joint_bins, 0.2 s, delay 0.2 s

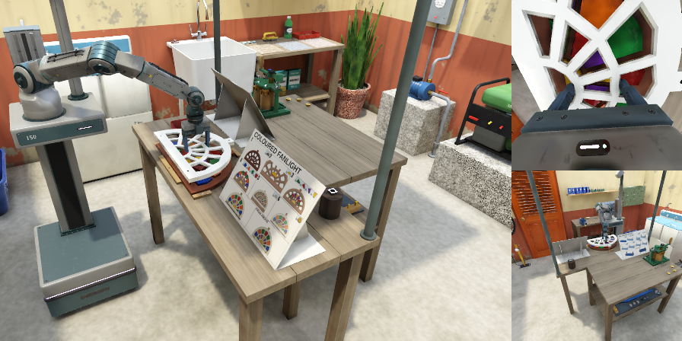R joints -36 68 41 72 -48 56 -95, 395 536 83, 1 -1 -100, 0 100 -1, 86. Torso joints 616. Base. Camera 1771 27 870, -73 43 -53, 49 87 3

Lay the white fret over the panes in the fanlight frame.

128 130 128 127 128 126 127 167 128 128 128 128
